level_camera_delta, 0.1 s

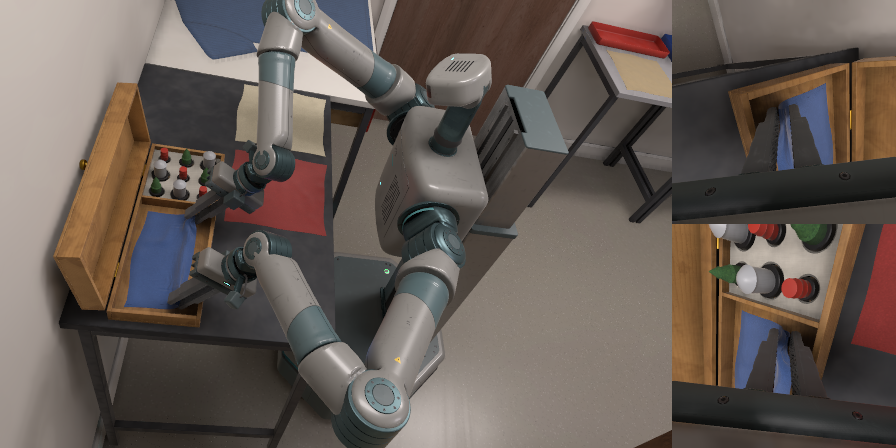R -97 1023 811, -60 80 -2, 80 60 2, 16. L -92 1024 586, -61 80 -1, -80 -61 -2, 15. Base. Camera 1054, 18 76 63, 97 -23 0

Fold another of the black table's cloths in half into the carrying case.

R500499500 L500498500500500500500 B500500500
